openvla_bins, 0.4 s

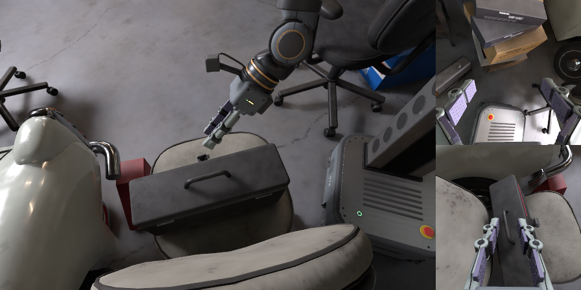R -12 -23 514, -57 64 52, 0 -63 78, 32. L 781 234 269, -32 86 41, -94 -24 -24, 106. Camera 1222, -7 -48 -87

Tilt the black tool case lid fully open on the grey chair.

139 137 121 122 108 115 78 128 128 128 128 128 128 255
